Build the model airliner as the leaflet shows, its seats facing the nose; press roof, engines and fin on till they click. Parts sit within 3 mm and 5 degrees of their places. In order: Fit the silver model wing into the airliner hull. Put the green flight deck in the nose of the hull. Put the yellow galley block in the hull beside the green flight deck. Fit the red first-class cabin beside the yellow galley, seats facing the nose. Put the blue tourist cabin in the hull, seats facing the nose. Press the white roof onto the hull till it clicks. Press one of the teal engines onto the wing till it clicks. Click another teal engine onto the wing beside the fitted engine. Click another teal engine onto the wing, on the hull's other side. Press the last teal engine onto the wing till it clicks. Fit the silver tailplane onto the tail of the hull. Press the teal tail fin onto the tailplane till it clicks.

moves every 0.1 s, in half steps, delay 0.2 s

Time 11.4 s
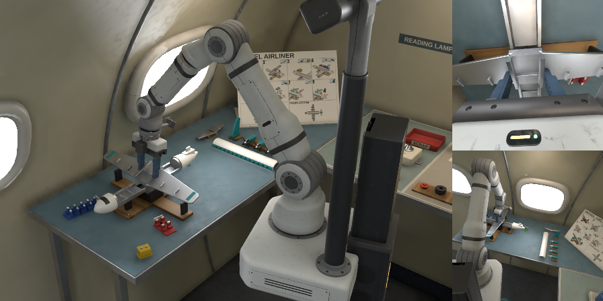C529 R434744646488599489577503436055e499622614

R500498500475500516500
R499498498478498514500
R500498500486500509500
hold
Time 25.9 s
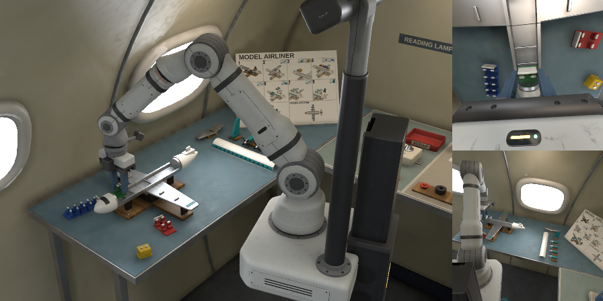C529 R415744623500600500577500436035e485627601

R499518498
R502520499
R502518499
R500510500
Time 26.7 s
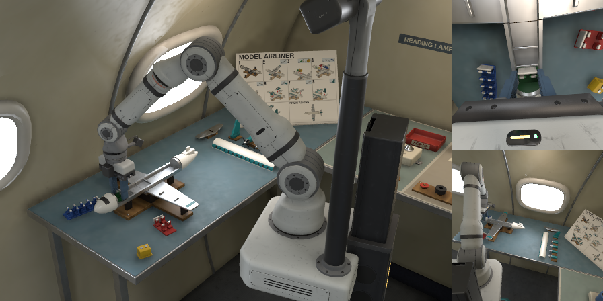C529 R414749623500600500578500437035e483630601

hold
hold
hold
hold
hold
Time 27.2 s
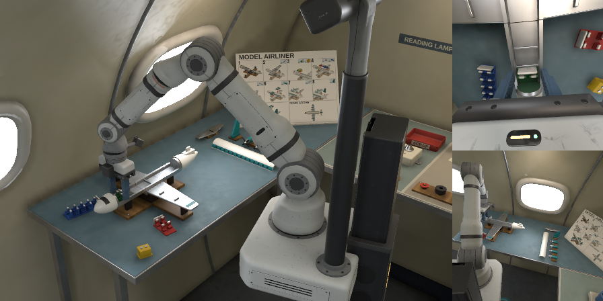C529 R414749623500600500578500437048e483630601

R502492499
R502476499
R507458489500492500506
R515444471500480500500
R527448443500460500500
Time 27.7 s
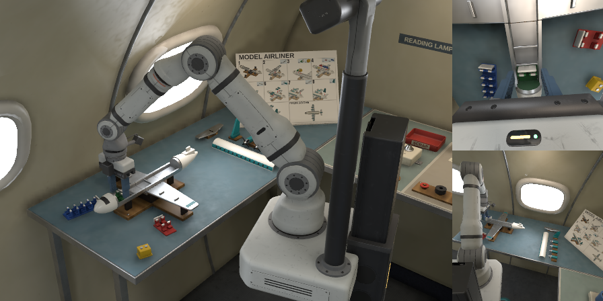C529 R415745622500600500579500438048e485628600

R541468413500440500500
R553498392500426500500
R556518387500422500500
R556532387499422498500
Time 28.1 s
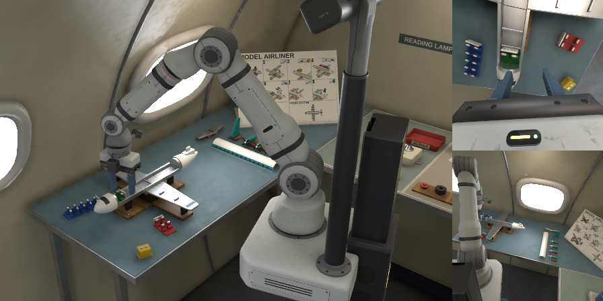C529 R422739606500600500596500471054e493620592

R555542388499422498500
R550552395499428498500
R544556410500436500500
R533554433500454500500
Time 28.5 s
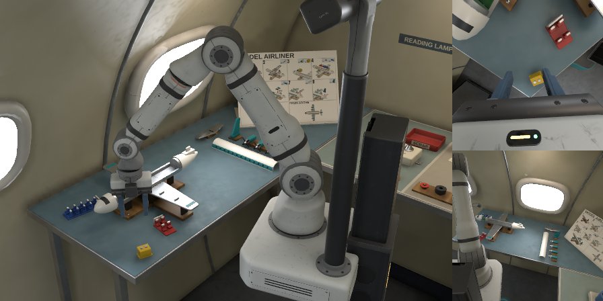C529 R433747584500600500597500524054e495618582

R519544460500472500500
R507528484499488498500
R502514496
R500502500498500501500
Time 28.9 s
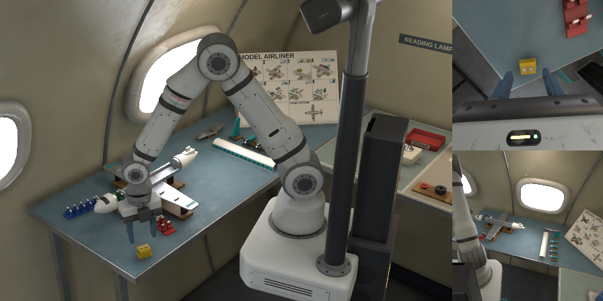C529 R437756574500600501589499546054e492620577

hold
hold
R500510500
R500520500
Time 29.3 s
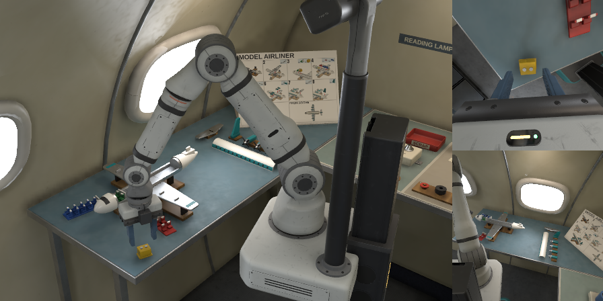C529 R437756574500600500589500546054e491620577

R502532499
R500536500
R500534500
R500526500500500500470
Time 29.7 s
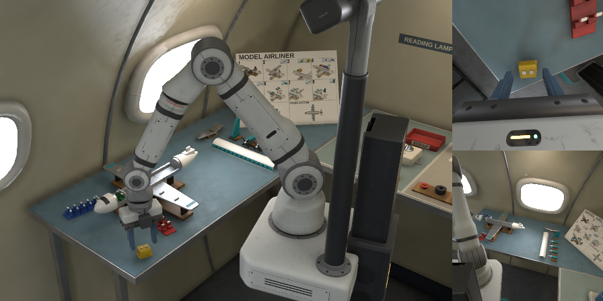C529 R438762574500600500589500546054e487623577

hold
R502504499
R500500500
hold
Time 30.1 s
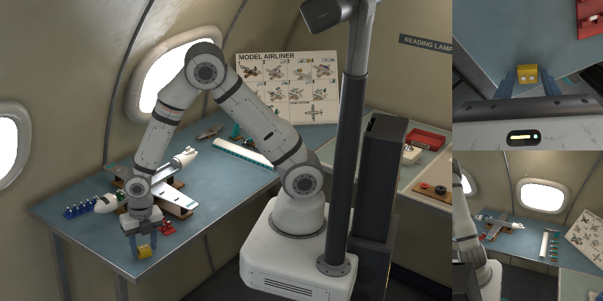C529 R437765574500600500589500546039e485625577

hold
R500498500
R501486502
R500468506500502500500
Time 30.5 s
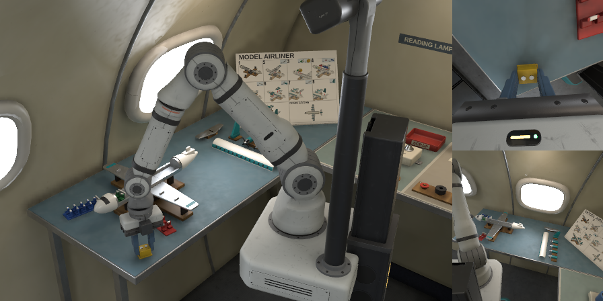C529 R437765574500600500589500546033e485625577

R490452529500518500500
R480440556500536500500
R469434587500554500500
R464430606500566500500
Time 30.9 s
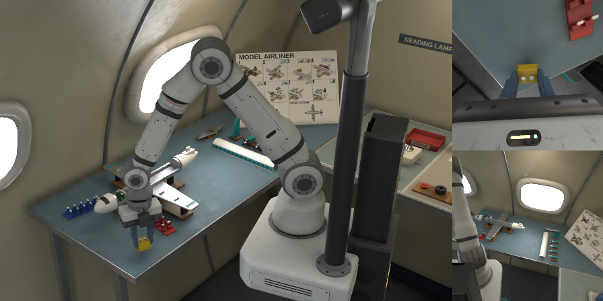C529 R436757580500600500594500535033e490621580

R460434617500574500500
R459438621502576499500
R456446624502578499500
R456458624502578499500
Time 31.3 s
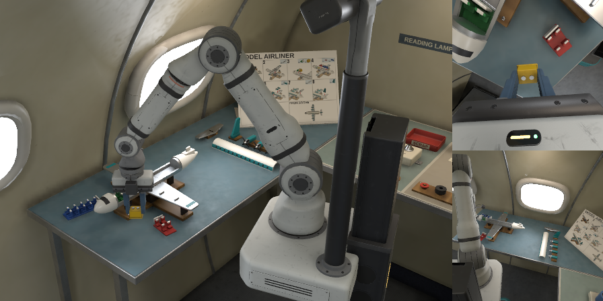C529 R428743602500600499599500487033e494619590

R461486615500572500500
R466514597501560502500
R479534559501536502500
R491538523503514500500
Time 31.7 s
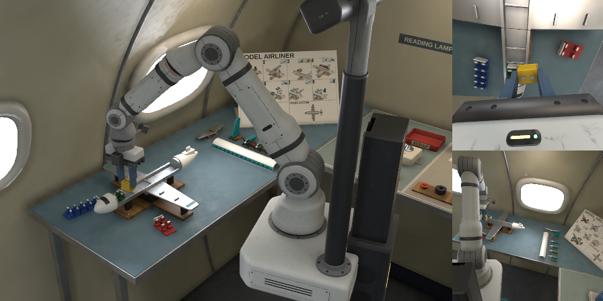C529 R420739625500600499581499441033e491623601

R498526501
R500510497500500500500
hold
hold
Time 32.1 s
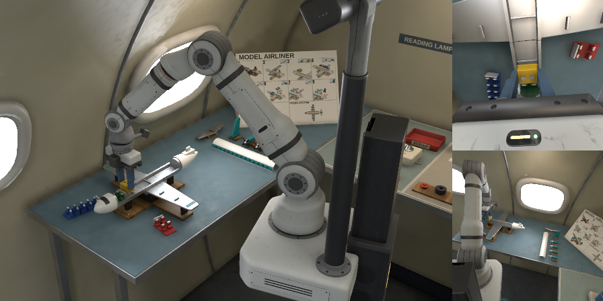C529 R419745628500600500577500436033e487626603

hold
R500508497
R500518497500498503500
R500524497
R500522500
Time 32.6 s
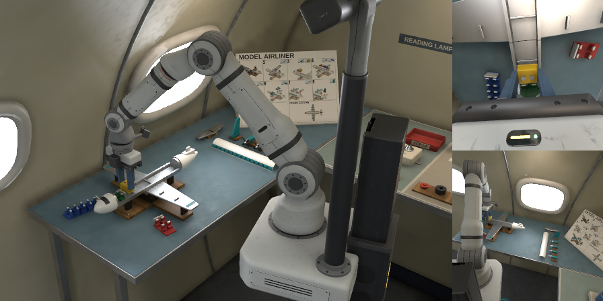C529 R419746628500600499577499436033e487627603

hold
R500504500
R500500500
hold
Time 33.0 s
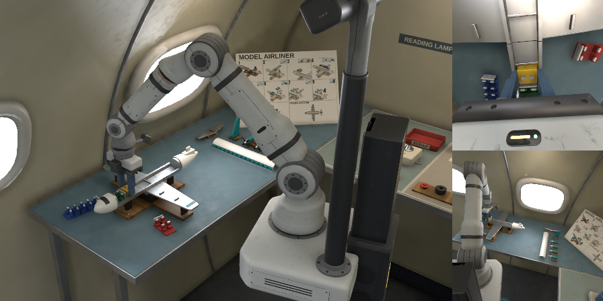C529 R419749628499600499577500437033e486628604

hold
R500500500500500500513
hold
hold
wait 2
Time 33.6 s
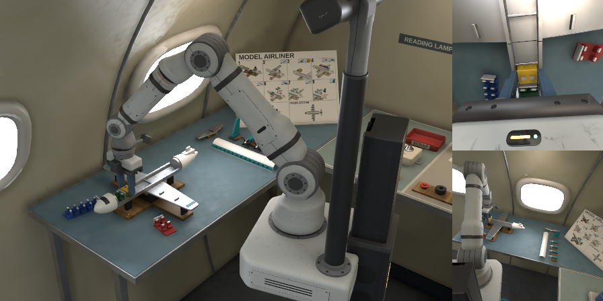C529 R419749628499600499577500437044e486628604

hold
R500490500
R500476500
R509460495500490500510
R526452481500470500500
